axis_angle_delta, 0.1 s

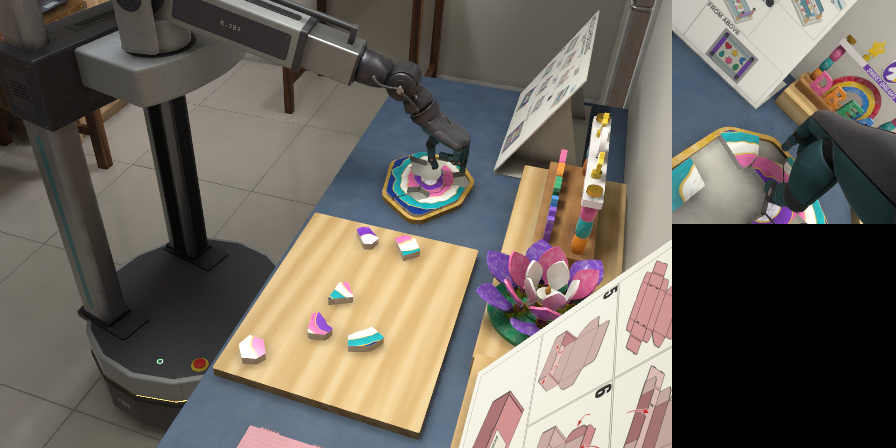R 672 234 855, 1 0 -100, 95 32 1, 25, tips 15 17 122, 15 78 123, 6 36 87, -9 32 79, -18 32 70. Base. Camera 1160 -957 1682, -44 65 -62, 83 56 0

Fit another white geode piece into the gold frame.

gripper: 5.0; thumb: 0.0 -2.0 0.1; index: 0.0 2.0 -0.3; middle: 0.0 0.0 -0.1; ring: 0.0 -0.1 -0.1; little: 0.0 0.0 0.1
